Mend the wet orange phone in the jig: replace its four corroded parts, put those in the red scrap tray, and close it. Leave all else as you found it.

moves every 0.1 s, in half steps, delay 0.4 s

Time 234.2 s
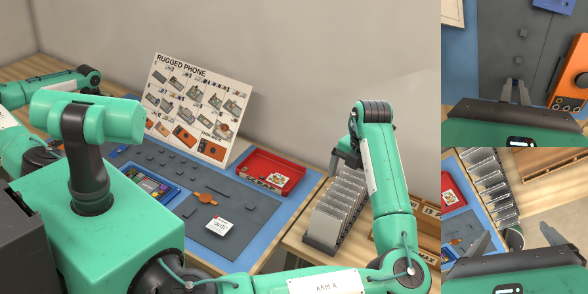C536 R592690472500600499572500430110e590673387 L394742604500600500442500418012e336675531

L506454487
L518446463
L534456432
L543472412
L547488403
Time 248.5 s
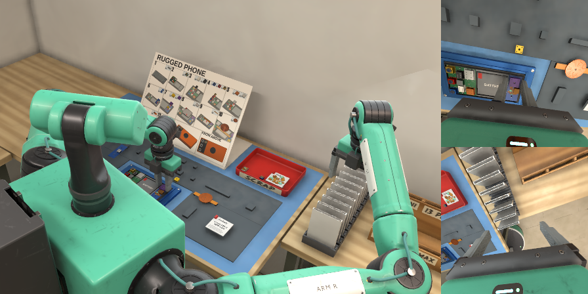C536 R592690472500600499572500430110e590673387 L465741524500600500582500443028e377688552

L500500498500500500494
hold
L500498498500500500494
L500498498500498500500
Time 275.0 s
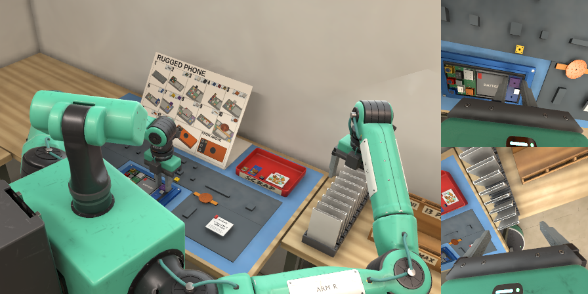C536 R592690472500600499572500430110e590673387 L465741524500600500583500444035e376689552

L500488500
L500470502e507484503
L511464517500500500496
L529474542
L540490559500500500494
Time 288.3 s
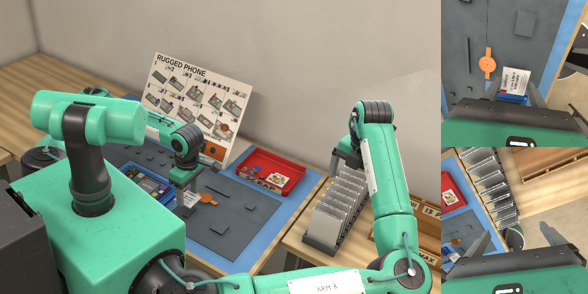C536 R592690472500600500572500430110e590673387 L482732505501600500443500418057e405686556

L421514553
L449524534
L478530516
L496520503
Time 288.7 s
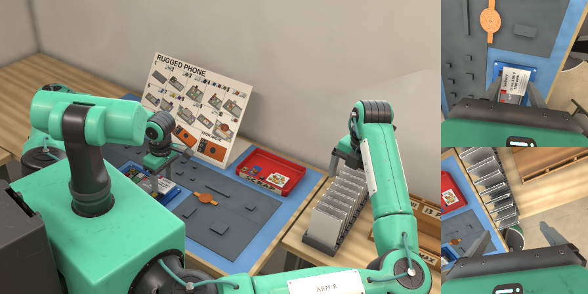C536 R592690472500600499572500430110e590673387 L462733519501600500443500418057e376684553

L500506498
hold
L500498498
hold
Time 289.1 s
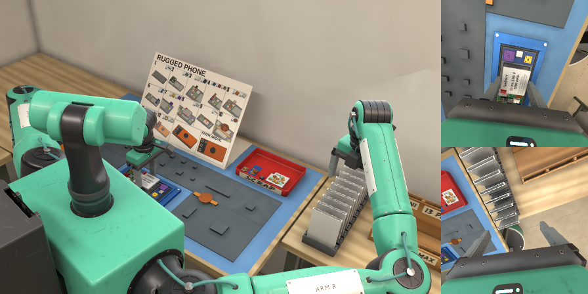C536 R592690472500600499572500430110e590673387 L451738527500600500443500418057e360683547

hold
hold
hold
hold
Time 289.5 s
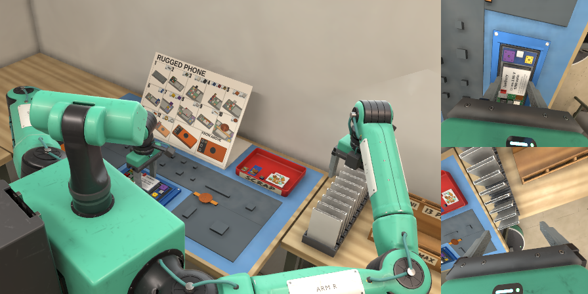C536 R592690472500600499572500430110e590673387 L451739527500600500443500418057e360683547

L501498496
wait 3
L498502498
L496508499
L498508498
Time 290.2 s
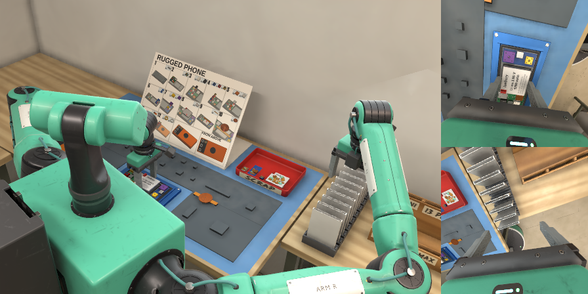C536 R592690472500600499572500430110e590673387 L451739527500600500443500418057e360683547

L500506498
L500506498
L498504498
hold
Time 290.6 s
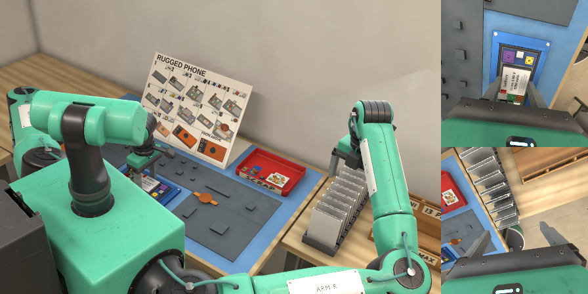C536 R592690472500600499572500430110e590673387 L451740527500600500443500418057e360683547

L500498498
hold
hold
L500500498500500500514
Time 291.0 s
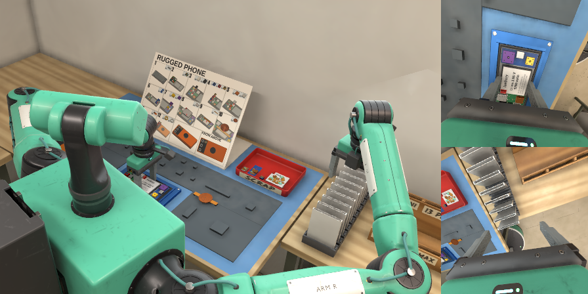C536 R592690472500600499572500430110e590673387 L451741527500600500443500418057e360684547

L500500498500500500509
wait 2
L500496498
L500478498
L508460497500500500497
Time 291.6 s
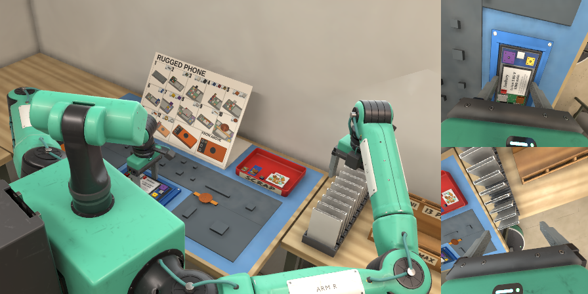C536 R592690472500600499572500430110e590673387 L451741527500600500443500418071e360684547

L535456490e546490521
L564462484500500500497
L584476479
L593492475500500500497
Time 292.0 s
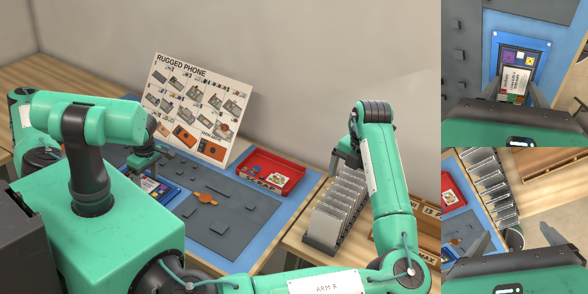C536 R592690472500600499572500430110e590673387 L451740527500600500443500418066e360683547

L595498475
L595498475500500500497
L595498475
L594502477
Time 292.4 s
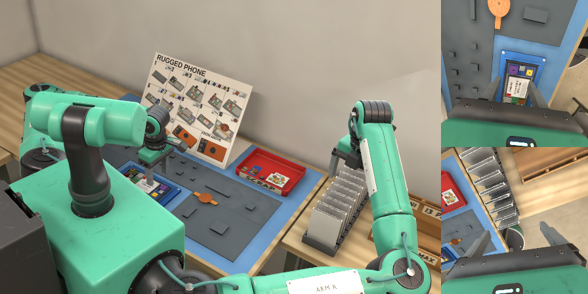C536 R592690472500600499572500430110e590673388 L463732524500600500443500418060e374683552

L584512479e589506498
L568524481502500498500
L541530489
L514530496500500498503
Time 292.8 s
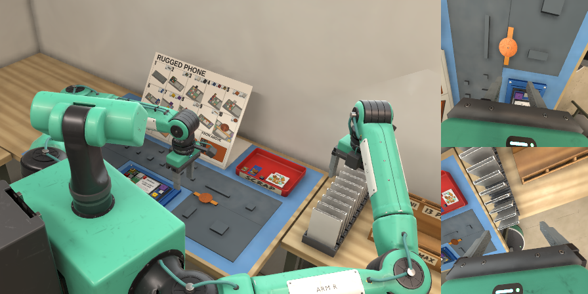C536 R592690472500600499572500430110e590673388 L484732519500600499443499418054e399686556

L500518500
L498506498500500500495
hold
hold
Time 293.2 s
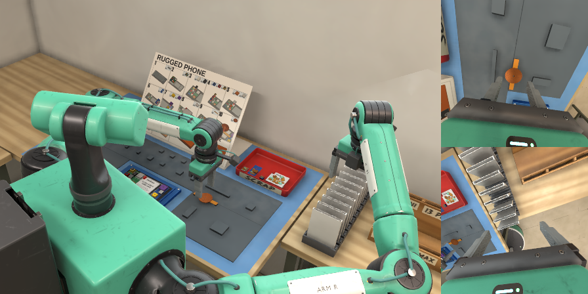C536 R592690472500600500572500430110e590673387 L499737516500600500443500417054e414688555

L498498500500500500505
hold
hold
hold
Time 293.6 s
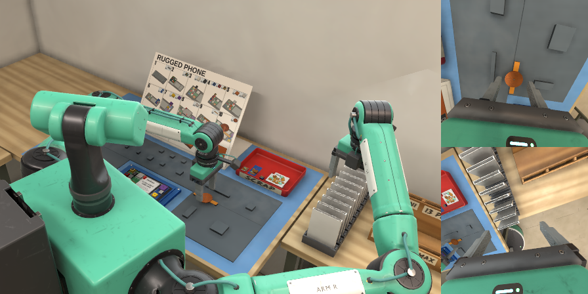C536 R592690472500600499572500430110e590673387 L499739516500600500443500418057e415689555

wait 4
L498500498
hold
hold
L498498500
hold
hold
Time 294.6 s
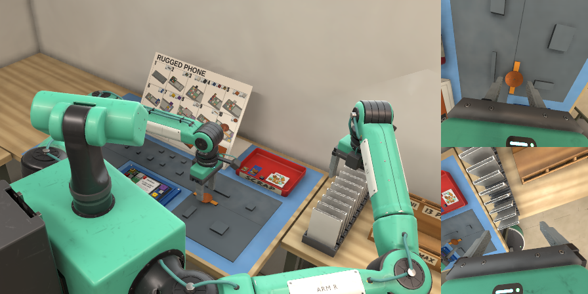C536 R592690472500600499572500430110e590673387 L499739516500600500443500418052e414689555

L498506498
L500514498
L500520500
L498520500
L498512498
L498504498
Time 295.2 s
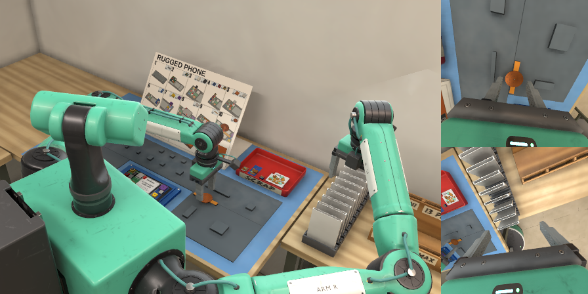C536 R592690472500600500572500430110e590673387 L499740516500600500443500418052e414690555

hold
L500498500502500498494
hold
L498498498500500500494
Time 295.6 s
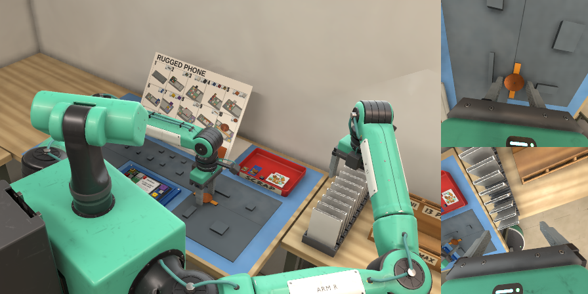C536 R592690472500600499572500430110e590673387 L499744516500600500443499418052e414692555

hold
L498498498500500500494
hold
hold
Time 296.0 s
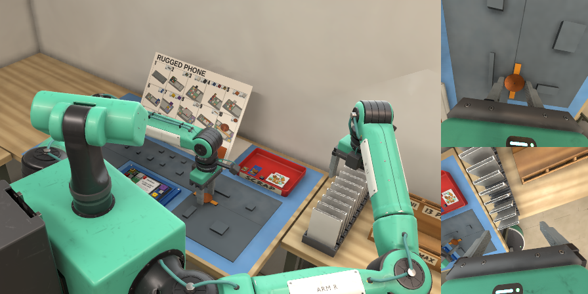C536 R592690472500600499572500430110e590673387 L499744516501600500443501418046e414692555

L500500500
L500502500
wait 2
L498480498
L492458499
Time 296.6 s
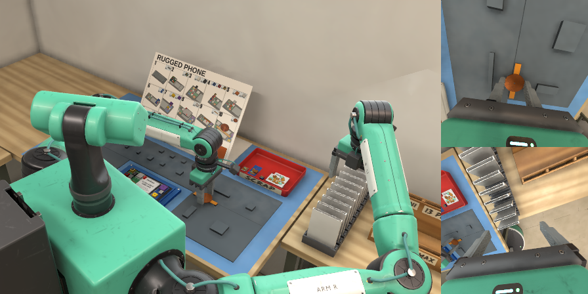C536 R592690472500600500572500430110e590673387 L499744516500600500443500418041e414692555

L470444505
L445444511
L424460516
L408484519
L402496522
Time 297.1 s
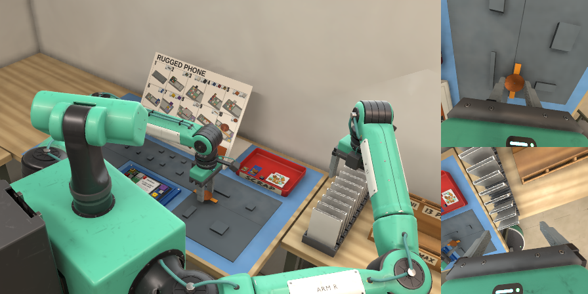C536 R592690472500600499572500430110e590673387 L498740516501600500443500418041e413690555

L402498522e395488488
L402500520e390482483
L404500519
L412506518
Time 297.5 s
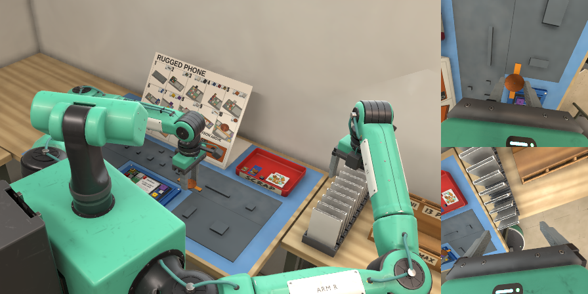C536 R592690472500600500572500430110e590673387 L483732519501600500443501418041e398686556

L424512516
L451522510
L478524503
L494518499
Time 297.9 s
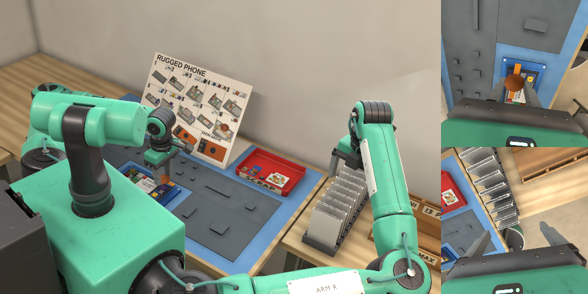C536 R592690472500600499572500430110e590673388 L462733524501600500443501418041e373683552

L500506498
hold
hold
hold
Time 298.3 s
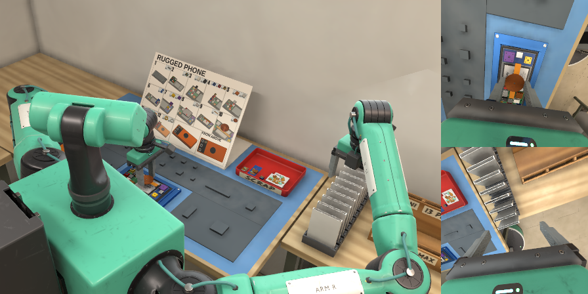C536 R592690472500600499572500430110e590673388 L451737527501600500443500418041e360682547

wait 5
L502498498
hold
hold
hold
L500504498
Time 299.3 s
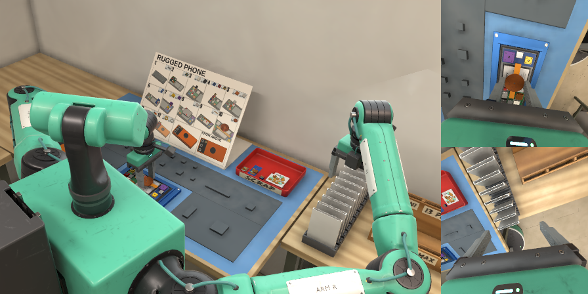C536 R592690472500600499572500430110e590673388 L451738527500600500443500418041e360683547

L500508498
L500510498
L500508498
L500506498
L500506498
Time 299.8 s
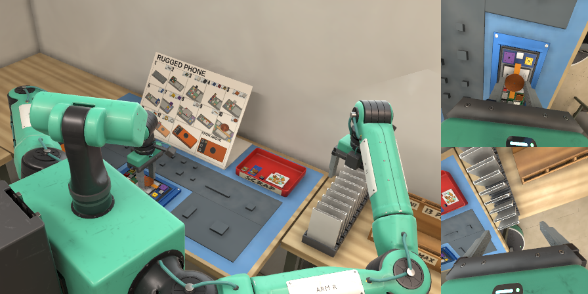C536 R592690472500600499572500430110e590673388 L452739527500600500443500418041e361683547

hold
hold
L498500498500500500514
L498500498500500500511
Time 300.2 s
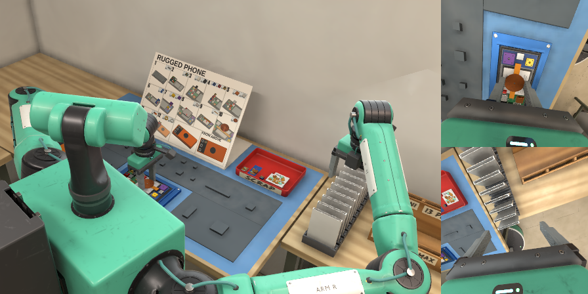C536 R592690472500600499572500430110e590673388 L452741527500600500443500418041e361684547

hold
hold
L500496498
L498476498
L488454504500500500514
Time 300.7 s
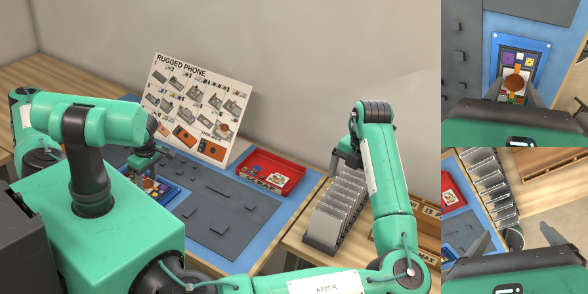C536 R592690472500600499572500430110e590673388 L452741527500600500443500418056e360684547

L461454522500500500505
L432468543500500500510
L413484554
L410494559500500500507
L410500559
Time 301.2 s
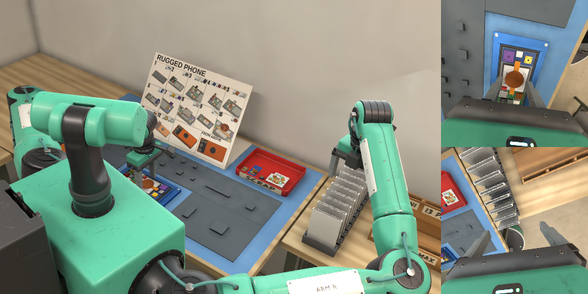C536 R592690472500600499572500430110e590673388 L451736527500600500443500418053e359682547

L410500557500500500506
L408498557
L408496559500500500506
L408498557
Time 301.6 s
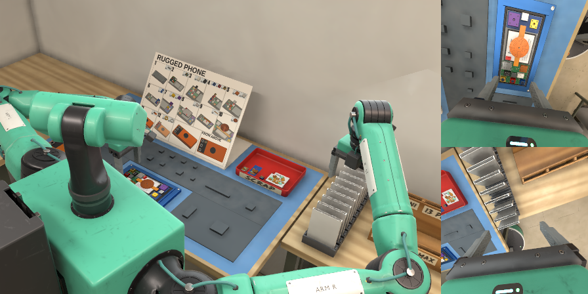C536 R592690472500600499572500430110e590673388 L434732538501600500443500418069e340677535

L410498557502500502506e462488451
L410498557e469492456
L410498557500498500505e476492463
L412498556e481492471
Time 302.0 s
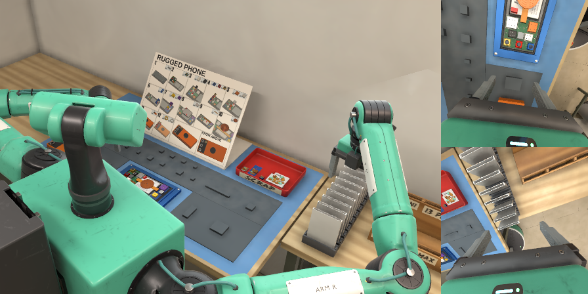C536 R592690472500600499572500430110e590673388 L414732551501600499443500418081e326672521

L419500551e489494480
L441506538e492498487
L463510522502500502500
L485506508
